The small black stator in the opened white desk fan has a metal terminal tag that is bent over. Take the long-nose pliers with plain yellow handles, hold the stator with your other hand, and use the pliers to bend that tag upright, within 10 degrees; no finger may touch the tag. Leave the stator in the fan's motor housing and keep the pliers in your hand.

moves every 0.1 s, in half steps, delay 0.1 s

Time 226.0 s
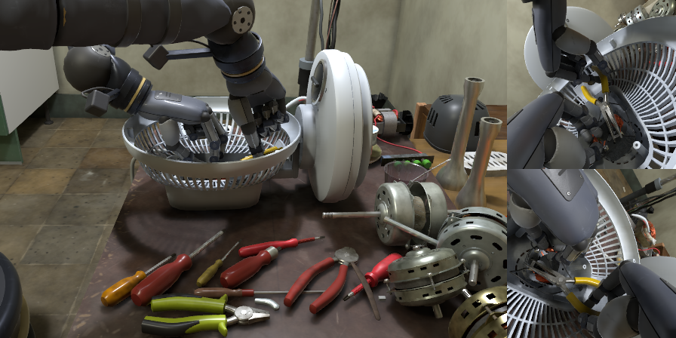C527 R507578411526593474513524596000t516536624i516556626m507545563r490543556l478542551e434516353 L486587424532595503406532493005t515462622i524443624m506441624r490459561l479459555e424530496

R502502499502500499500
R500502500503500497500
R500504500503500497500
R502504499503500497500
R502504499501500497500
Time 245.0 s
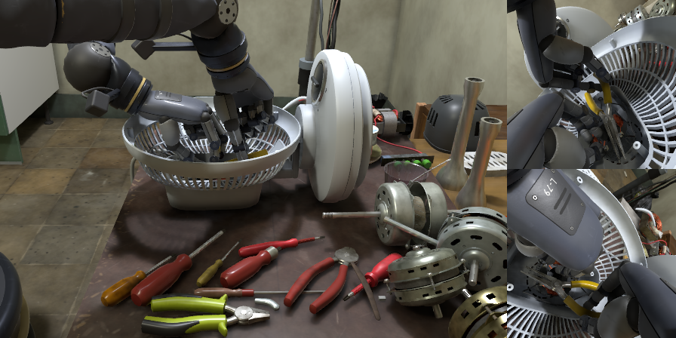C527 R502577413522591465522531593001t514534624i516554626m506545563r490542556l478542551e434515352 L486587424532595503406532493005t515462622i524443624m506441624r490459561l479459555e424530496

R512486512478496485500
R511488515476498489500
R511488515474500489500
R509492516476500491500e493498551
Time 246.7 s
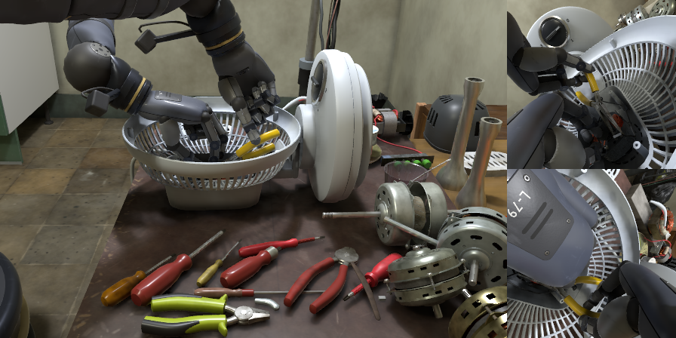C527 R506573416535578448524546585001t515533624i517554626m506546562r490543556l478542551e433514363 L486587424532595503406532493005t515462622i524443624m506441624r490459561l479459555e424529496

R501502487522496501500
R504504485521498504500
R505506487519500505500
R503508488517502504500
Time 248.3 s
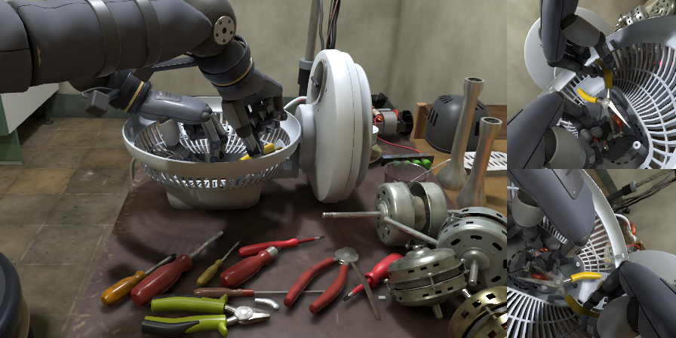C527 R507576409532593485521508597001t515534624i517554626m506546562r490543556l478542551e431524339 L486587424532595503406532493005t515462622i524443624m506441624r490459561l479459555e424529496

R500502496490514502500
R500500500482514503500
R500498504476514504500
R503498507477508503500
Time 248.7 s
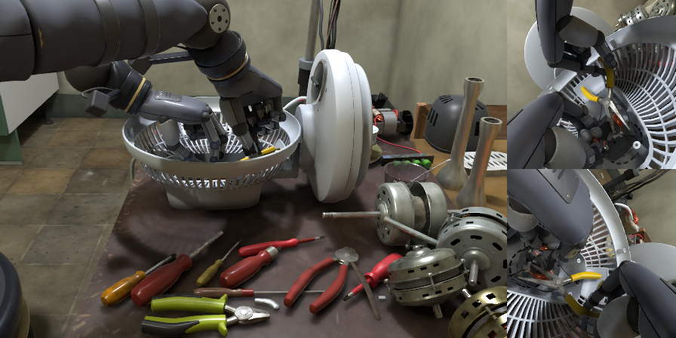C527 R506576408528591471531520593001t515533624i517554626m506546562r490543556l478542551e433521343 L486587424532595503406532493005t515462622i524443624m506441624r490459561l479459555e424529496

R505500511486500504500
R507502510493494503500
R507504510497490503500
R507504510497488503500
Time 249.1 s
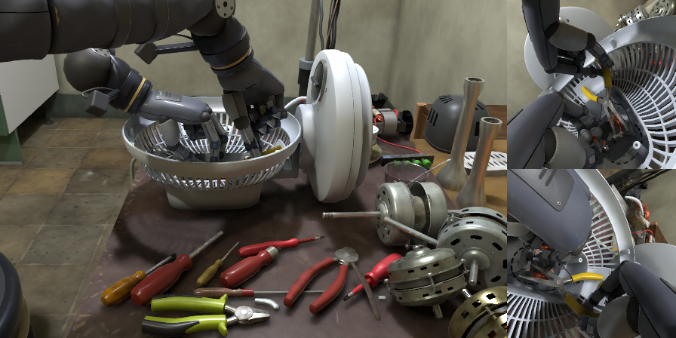C527 R507575410527590465528527592001t515533624i517554626m506546562r490543556l478542551e433519349 L486587424532595503406532493005t515462622i524443624m506441624r490459561l479459555e424529496

R506506508498490505500
R505504507499494503500
R503504503
hold
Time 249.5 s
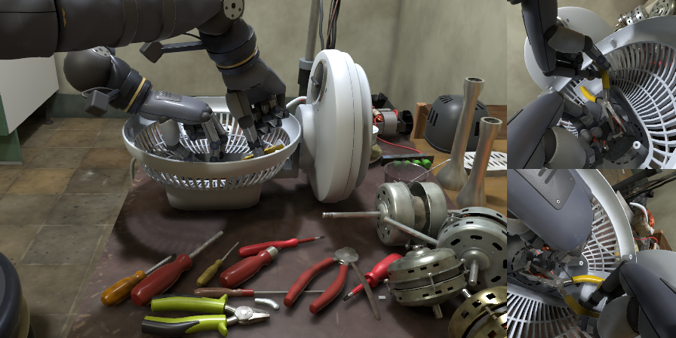C527 R508576411527590466523529593001t515533624i517553626m506546562r490543556l478542551e433520352 L486587424532595503406532493005t515462622i524443624m506441624r490459561l479459555e424529496

hold
R502502506498496501500
R504504509494494502500
R505504511494492502500
R505504511494492502500
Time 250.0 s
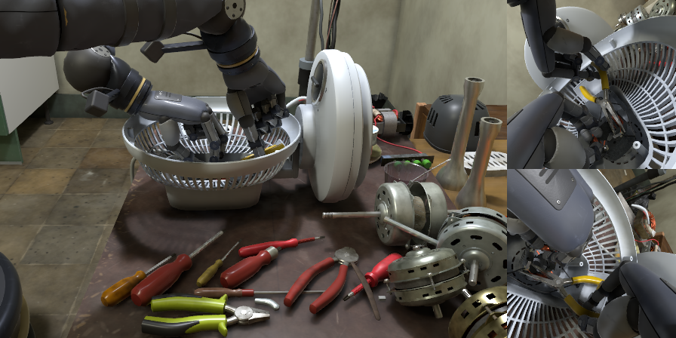C527 R508576412528589465520531593001t515533624i517553626m506546562r490543556l478542551e433519356 L486587424532595503406532493005t515462622i524443624m506441624r490459561l479459555e424529496

R504504509495492504500
R504502509495494504500
R506504508496494502500
R505504507498494501500
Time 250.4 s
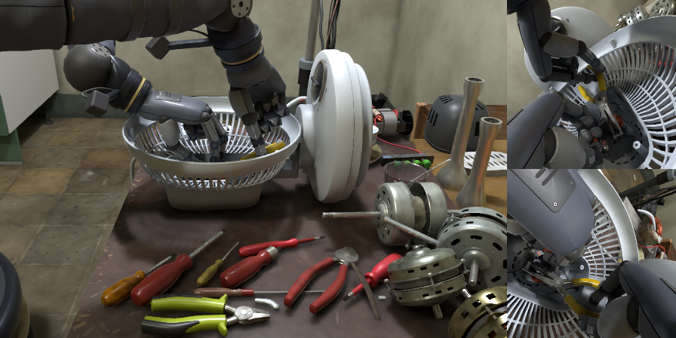C527 R508576414528589463514534593002t515533624i517553626m506546562r490543556l478542551e433519362 L486587424532595503406532493005t515462622i524443624m506441624r490459561l479459555e424529496

R505504502501494502500
R504504500503496503500
R504504500503498501500
hold
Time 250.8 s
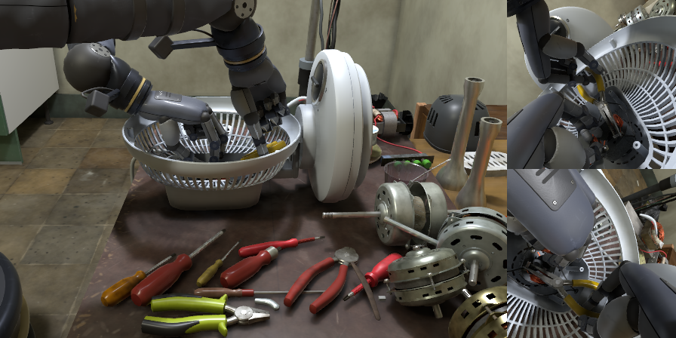C527 R509576415528589465510533594002t515533625i517553626m506546562r490543556l478542551e433519363 L486587424532595503406532493005t515462622i524443624m506441624r490459561l479459555e424529496

hold
hold
Rt502510498i501491497
Rt501500500i500499500
Rt500499500i500502500
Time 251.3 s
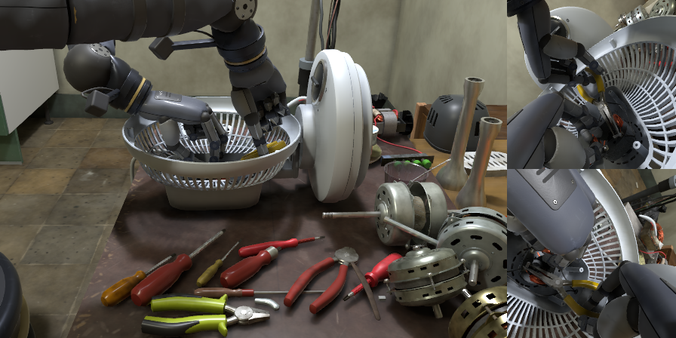C527 R509576415528589466510533594002t515532625i516553626m506546562r490543556l478542551e433519363 L486587424532595503406532493005t515462622i524443624m506441624r490459561l479459555e424529496

Rt500498500i500503500
hold
hold
hold
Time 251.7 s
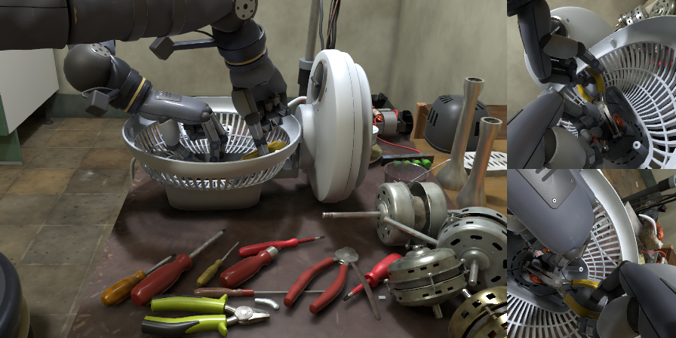C527 R509576415529589465510533594005t515531625i516556626m506546562r490543556l478542551e433519363 L486587424532595503406532493005t515462622i524443624m506441624r490459561l479459555e424529496

Rt500502500
Rt500501500i500502500
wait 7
Rt500498499i499506499m500499503r500499502l500499502
Rm500500504r500499503l500499503
Rt500499500i499505500m500499505r500498507l501498506
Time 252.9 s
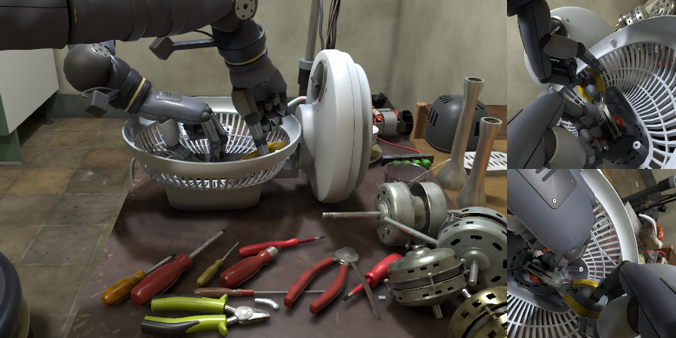C527 R509576415528589465510533594008t515530625i516560625m507545564r490542557l478541551e433519363 L486587424532595503406532493005t515462622i524443624m506441624r490459561l479459555e424529496

Rm500499508r500500505l500499504
Rt500498500i500502500r500499503
Rm500501504r500500502l500500502
Rm500500502r500500502
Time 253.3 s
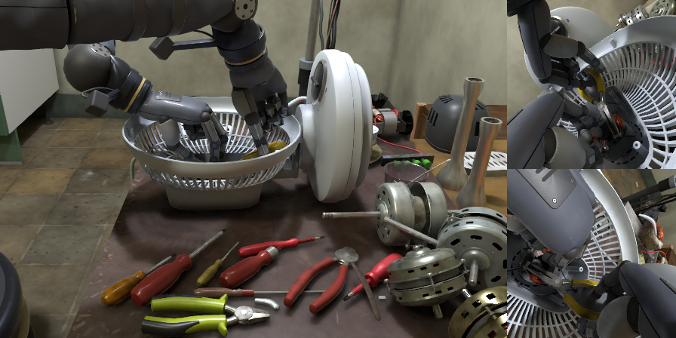C527 R509576415528589465510533594011t515529625i516565625m507544572r490541562l478540556e433519363 L486587424532595503406532493005t515462622i524443624m506441624r490459561l479459555e424529496

Rm500500502r500500502
Rt500499500i499502500r500500502l501500502
R500500500t500499500
R499494503t500497500i500503500r500500502
R498488505t500498500i500502500r500499501l500499501
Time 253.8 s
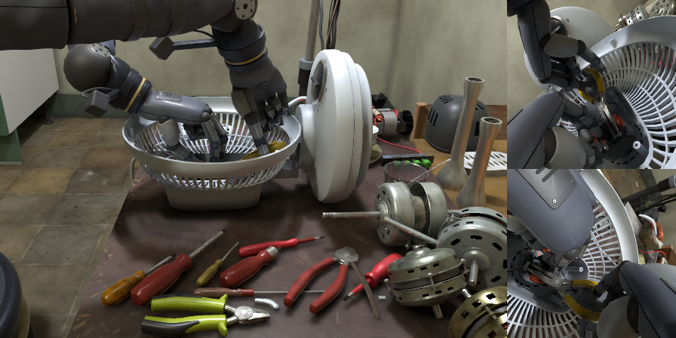C527 R509576415529589465510533594014t515527624i515567625m507544574r490541565l479540559e433519362 L486587424532595503406532493005t515462622i524443624m506441624r490459561l479459555e424529496

R497486508t500496500i500503500
R497488508
R496490506501498502500t500496500i500505500
R496496506501494502500t500497500
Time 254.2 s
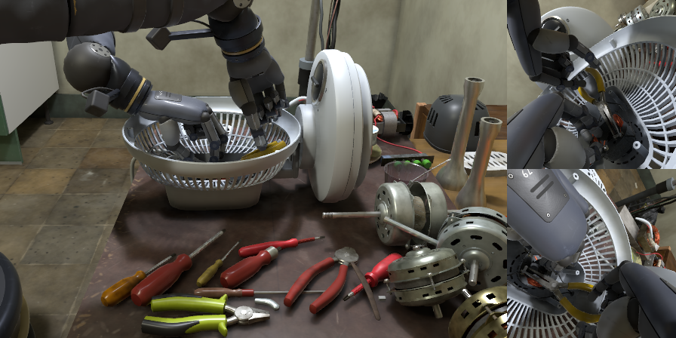C527 R508573416529589465510533594019t515523624i515570625m507544574r490540566l478539560e433518362 L486587424532595503406532493005t515462622i524443624m506441624r490459561l479459555e424529496

R498500505500492500500t500495500i500505500
R498504505500492500500
R497506503500490500500t500495500i500505500
R497508503498490501500
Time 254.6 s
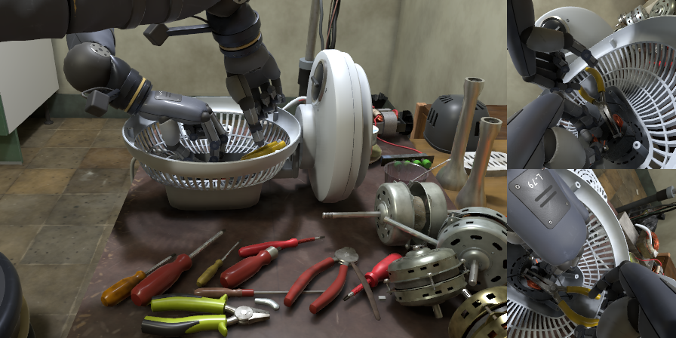C527 R507572417530590467504533594026t515518624i515575625m507544574r490540566l478539560e433518362 L486587424532595503406532493005t515462622i524443624m506441624r490459561l479459555e424529496

R495508504499490503500t500495500i500505500e498496501
R495508504501488502500
R499508503500488500500t501495500i500505500
R499510503500490500500t500496500i500503500
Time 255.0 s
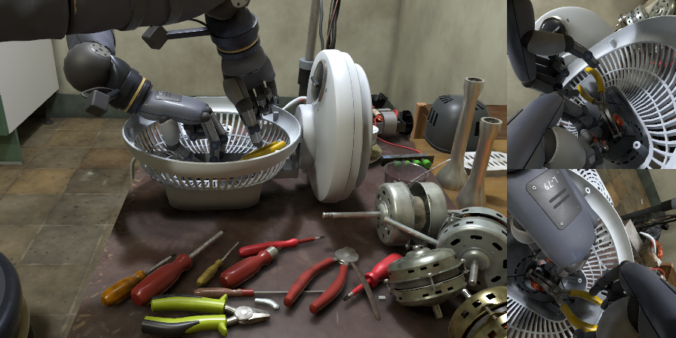C527 R505573418533590470496533594034t515514624i515580625m507544574r490540566l478539560e433518362 L486587424532595503406532493005t515462622i524443624m506441624r490459561l479459555e424529496

R498512505501490502500t500495500i500504500
R499512503501490502500
R499510503498492501500t500496500i500504500
R499510503498494501500
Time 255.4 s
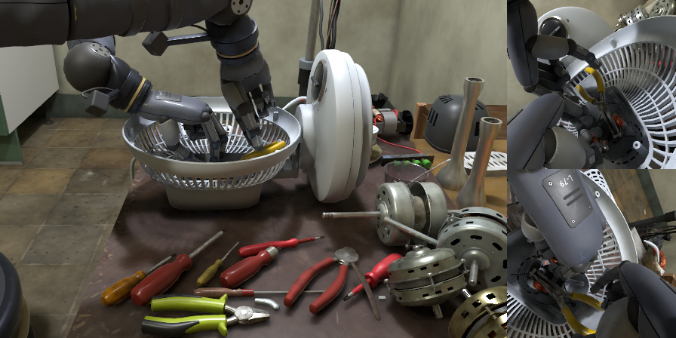C527 R505575419534590472489533594041t515509624i515585625m507544574r490540566l478539560e433519363 L486587424532595503406532493005t515462622i524443624m506441624r490459561l479459555e424529496

R499508503500494500500
hold
R502502499
hold
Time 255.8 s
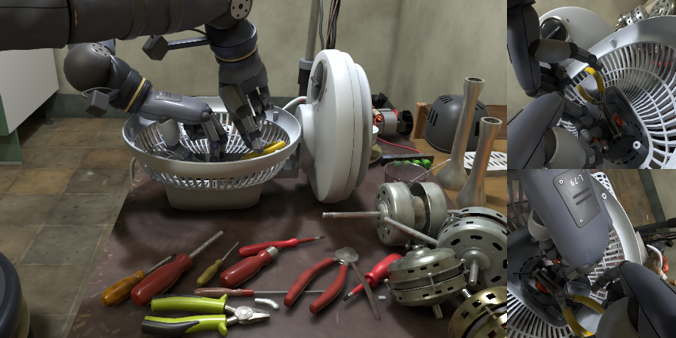C527 R505576419536590473486533593044t515507624i515587625m507544574r490540566l478539560e433520362 L486587424532595503406532493005t515462622i524443624m506441624r490459561l479459555e424529496

hold
R504508498t500501500i500498500
R507512497498502501500
R507514497496502502500
R506514498496502502500t500501500
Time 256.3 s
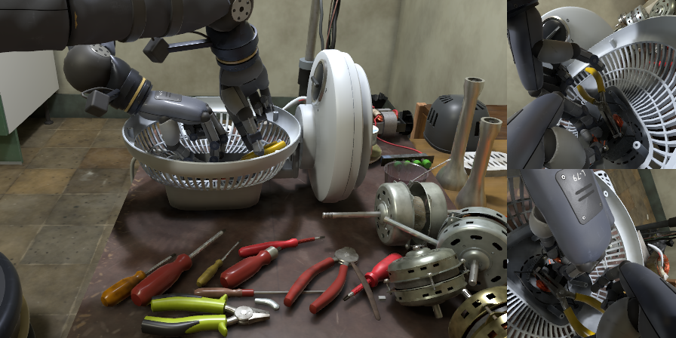C527 R505577419535589472487534593042t515507624i515585625m507544574r490540566l478539560e432520364 L486587424532595503406532493005t515462622i524443624m506441624r490459561l479459555e424529496

R506512498496502502500
R506510498496502500500
hold
R502506499497502499500
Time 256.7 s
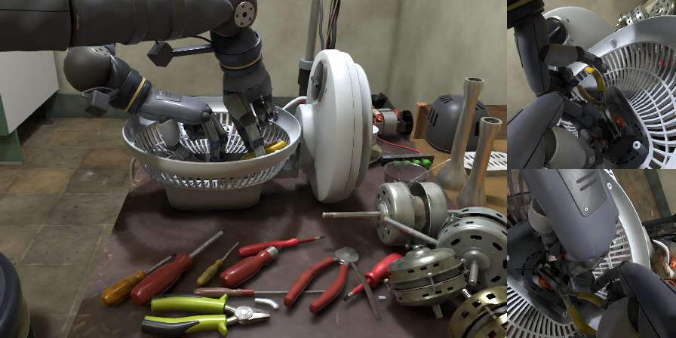C527 R506579418534589469488537592042t515508624i515585625m507544574r490540566l478539560e432520367 L486587424532595503406532493005t515462622i524443624m506441624r490459561l479459555e424529496

R502504499
hold
hold
R503502501497500499500t500502500i500497500
R502502504496500500500t500504500i500495500m500500498r500501498l501501498
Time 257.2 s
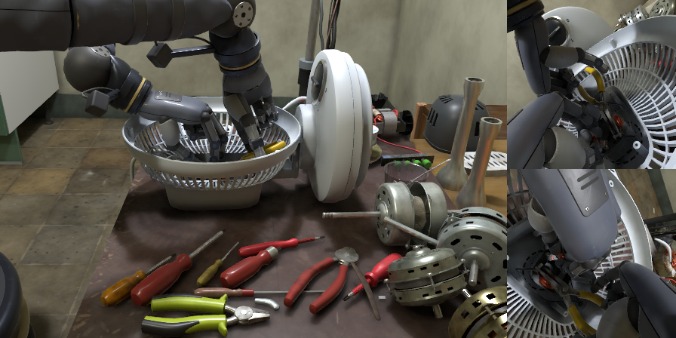C527 R506579418535588468489538592042t515508624i515585625m507544574r490540566l478539560e432520367 L486587424532595503406532493005t515462622i524443624m506441624r490459561l479459555e424529496

Rt500505500i500495500m500499500r500501500l501500500
Rt500504500i500495500
Rt500504500i500495500r500500501
Rt500504500i499500500
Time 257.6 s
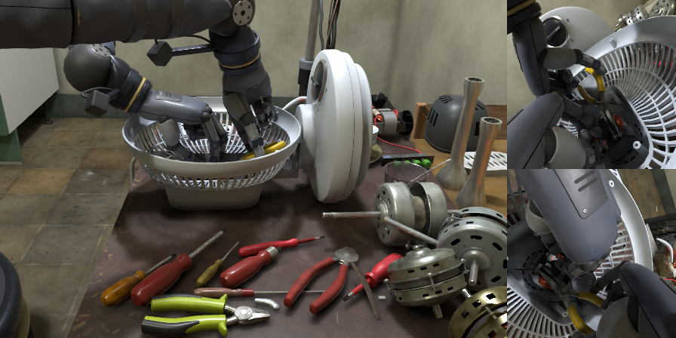C527 R506579418535588466489539591034t515513624i515580625m507543574r490541566l479539560e432520368 L486587424532595503406532493005t515462622i524443624m506441624r490459561l479459555e424529496

Rt500499500i500499500
Rt500503500i500496500m500500499r500500499l500500499
Ri501495500m500500497r500500497l500500498
Rt500504500i501495500l500500497
Rt500504500i500495500m500500497r500500497
Rm500500497r500500497l500501498
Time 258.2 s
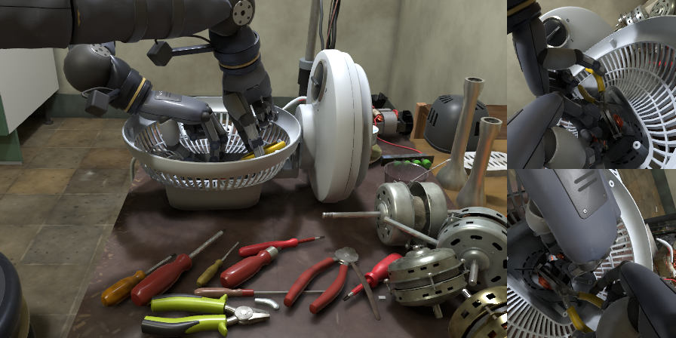C527 R506579418535588466489539591033t515513624i515579626m507543571r490540563l479539557e432520368 L486587424532595503406532493005t515462622i524443624m506441624r490459561l479459555e424529496

Rr500501498
Rm500501498l500501498
hold
hold
Rt500509499i501491499
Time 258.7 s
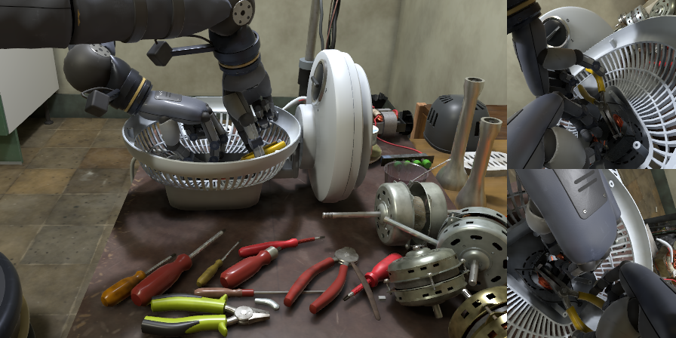C527 R506579418535588466489539591033t515513625i515578626m507544568r490541561l478540555e432520368 L486587424532595503406532493005t515462622i524443624m506441624r490459561l479459555e424529496

Rt501515498i502485497m500500499r500500498
Rt501518497i502482496m500500497r500500497l500501498
Rt501519497i502481496
Rm500500497r500501497l501501498
Rm500501497l500501498
